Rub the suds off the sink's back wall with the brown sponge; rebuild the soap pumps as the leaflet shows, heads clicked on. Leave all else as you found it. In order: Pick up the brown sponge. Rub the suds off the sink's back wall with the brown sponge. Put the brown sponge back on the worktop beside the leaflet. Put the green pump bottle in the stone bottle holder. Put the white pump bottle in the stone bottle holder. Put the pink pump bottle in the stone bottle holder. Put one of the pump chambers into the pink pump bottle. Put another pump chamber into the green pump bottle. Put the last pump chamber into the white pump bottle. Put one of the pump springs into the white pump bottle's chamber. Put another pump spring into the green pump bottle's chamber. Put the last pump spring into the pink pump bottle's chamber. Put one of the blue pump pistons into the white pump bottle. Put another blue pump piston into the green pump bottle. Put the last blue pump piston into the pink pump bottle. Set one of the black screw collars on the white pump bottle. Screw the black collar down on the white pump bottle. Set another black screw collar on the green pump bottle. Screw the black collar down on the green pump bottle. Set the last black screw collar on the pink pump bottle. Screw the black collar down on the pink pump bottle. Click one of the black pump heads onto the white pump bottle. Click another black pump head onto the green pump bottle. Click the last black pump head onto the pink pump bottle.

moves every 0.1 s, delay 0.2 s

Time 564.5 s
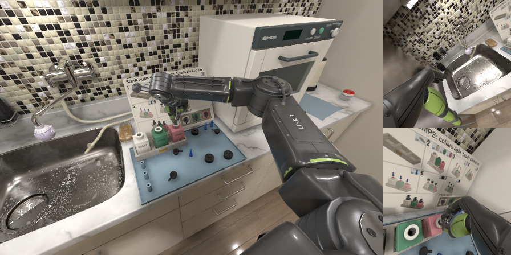C541 R485596377500600500530500595007t515536625i524557626m506558626r490541558l478541553e553548337 L369531255500600500547500412096t515512623i521394624m504394625r487393622l472396602e386525171 E472541

hold
hold
R501499499
hold
R501501500500500501500
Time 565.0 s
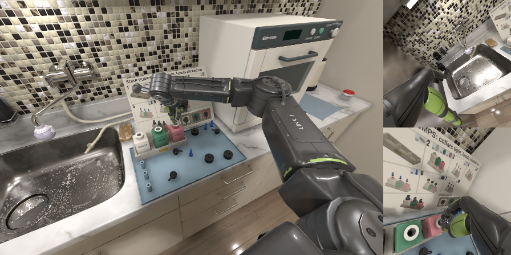C541 R484597377500600500530500595007t515536625i524557626m506558626r490541557l478542552e553548337 L369531255500600500547500412096t515512623i521394624m504394625r487393622l472396602e386525171 E472541

R502504500500500502500
R502505500
R502505500500500501500
R502506500
R502506499
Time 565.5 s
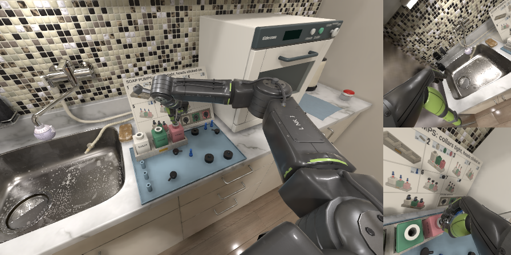C541 R484599378498600500529500596007t515536625i524557626m506558626r490541557l478542552e554549337 L369531255500600500547500412096t515512623i521394624m504394625r487393622l472396602e386525171 E472541

R501503499
hold
hold
hold
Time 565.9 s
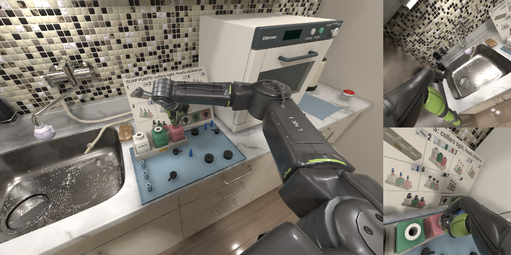C541 R484601378498600500530501596007t515536625i524557626m506558626r490541557l478542552e554550337 L369531255500600500547500412096t515512623i521394624m504394625r487393622l472396602e386525171 E472541

Rt500504499i499498499m500498499
Rt501500500i500499500m500499500
Rt500498500i500502500m500502500
Rt500496500i500504500m500504500
Rt500490499i500511499m500511499r500500502l500500502
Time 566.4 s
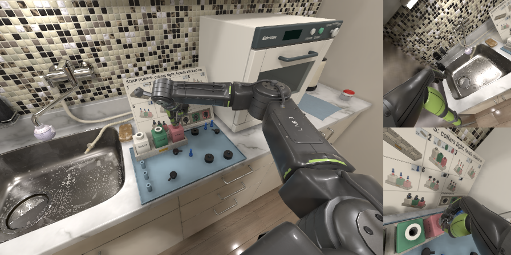C541 R484601378498600500530501596009t515534625i525558626m506559626r490541557l478542552e554550337 L369531255500600500547500412096t515512623i521394624m504394625r487393622l472396602e386525171 E472541

Rt500492499i499510499m500509499r500498503l500498503
Rt500495500i499506500m500505500r500499506l500499502
Rt500499500l501498503
R503497498m500499500l501499503
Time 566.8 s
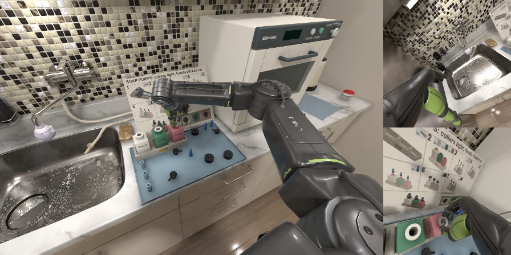C541 R484601378498600500530501596027t515526624i524568625m506568625r490540561l478540555e554550337 L369531255500600500547500412096t515512623i521394624m504394625r487393622l472396602e386525171 E472541

R505493495500499500500r500500502l501499504
R510492489500495500500t500504499i500498499m500498499r500500502
R517496479500490500500t500508499i500496499m500497499r500500499l500500499
R520501475500487500500t500501500i500499500m500499500r500500501l500500501
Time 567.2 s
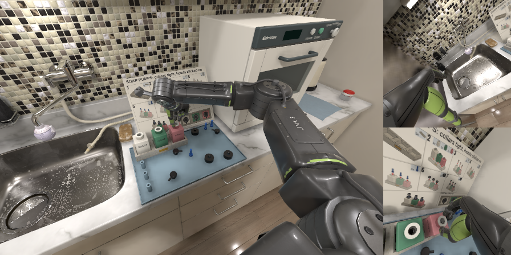C541 R486599376498600500528500596027t515526624i523568626m506568625r490540565l479539558e558549336 L369531255500600500547500412096t515512623i521394624m504394625r487393622l472396602e386525171 E472541

R519504476499485500500t500503500i500498500m500498500r500500499l500500499
R517506479499484500500t500496501i500501501m500501501r500500502l500500502e529501493
R516507480500484499500i500501500e528501492
R515510481500484499500e528502490
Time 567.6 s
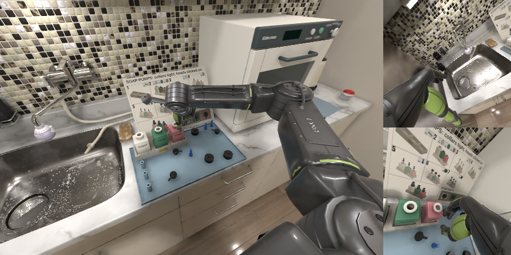C541 R493600366499600500508500600020t515531624i523565625m506565625r490540565l478539558e571551334 L369531255500600500547500412096t515512623i521394624m504394625r487393622l472396602e386525171 E472541

R514515483500484500500
R512518486500485500500
R510523489500485500500
R506525493500487500500
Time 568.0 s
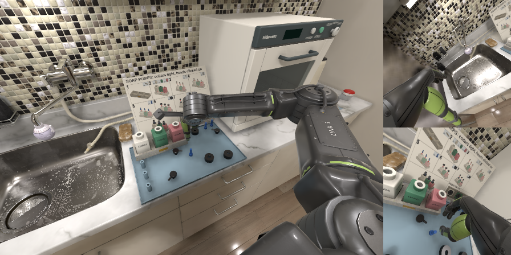C541 R500606358500600500480500598024t515527624i524566625m506566625r490540566l478539560e583552330 L369530255500600500547500412096t515512623i521394624m504394625r487393622l472396602e386525172 E472541

R503520496500491500500
R501512498500496500500
R501504499
R501500500
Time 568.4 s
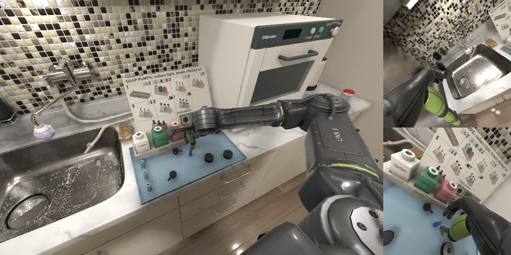C541 R501615356500600500467500594024t515527624i524566625m506566625r490540566l478539560e586556327 L369530255500600500547500412096t515512623i521394624m504394625r487393622l472396602e386525171 E472541

R501499500500500500500
hold
hold
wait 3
R500499499
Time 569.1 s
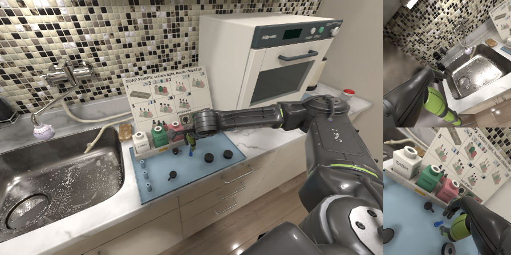C541 R501615356500600500466500594024t515527624i524566625m506566625r490540566l478539560e586556327 L369530255500600500547500412096t515512623i521394624m504394625r487393622l472396602e386525171 E472541

hold
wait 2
R502505500e499497500
R502512500t500506500i500496500m500495500
R502515500
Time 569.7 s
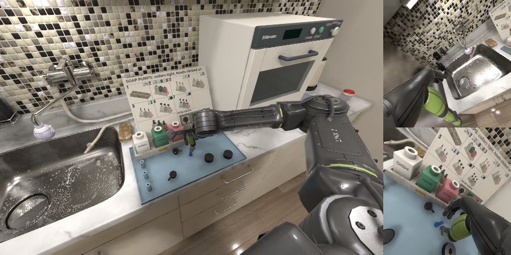C541 R501616356500600500466500594024t515527624i524566625m506567625r490540566l478539560e586556328 L369530255500600500547500412096t515512623i521394624m504394625r487393622l472396602e386525171 E472541

R502514500i500496500m500494500
R502506500t500505500i500496500m500494500
R501501499t500504500i500496500m500495500
Rt500505500i500496500m500494500
